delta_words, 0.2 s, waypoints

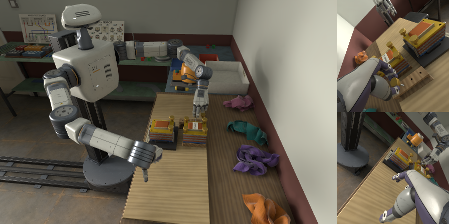R -88 664 515, 0 100 1, 11 -1 99, 96, tips 15 -10 123, 24 103 125, 6 105 125, -10 40 66, -21 39 60. L 143 692 885, -1 100 0, 19 0 98, 18, tips 15 -29 124, 24 -62 125, 7 -62 125, -10 -40 59, -21 -40 54. Base. Camera 807, -1 61 79, 100 2 0

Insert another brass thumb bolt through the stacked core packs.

R right 0t500500500i500502500m500500500r500500500l500500500 L up 9 close 15t501486496i499507498m499507497r500500498l500499499 B500500500
